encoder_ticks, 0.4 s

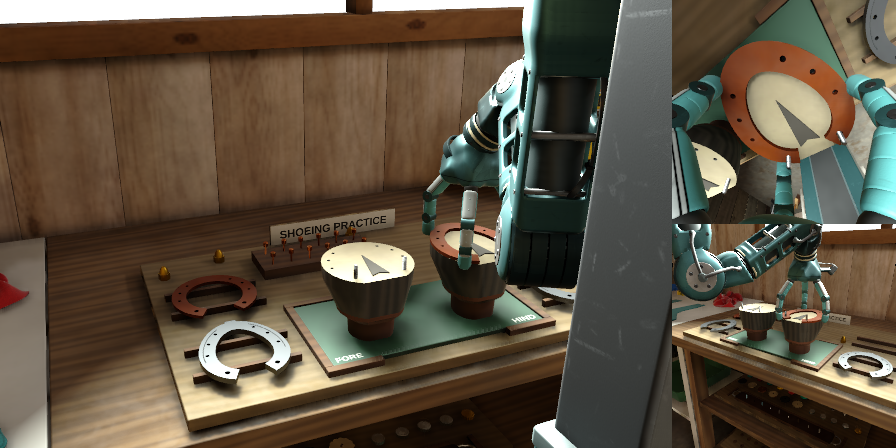R joints 31 -2 125 32 -96 136, 366 -106 1010, 0 0 -100, -91 -40 0, 126, tips 0 -71 154, 62 36 154, -62 36 154. Torso joints 836. Base. Camera -417 442 1417, 85 -36 -38, -39 -92 0
2402,2022,3472,2410,952,3598,126,0,-71,154,62,36,154,-62,36,154,836,0,0,2048

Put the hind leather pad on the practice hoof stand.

2402,2022,3472,2410,953,3598,143,0,-81,153,70,41,153,-71,41,154,836,0,0,2048
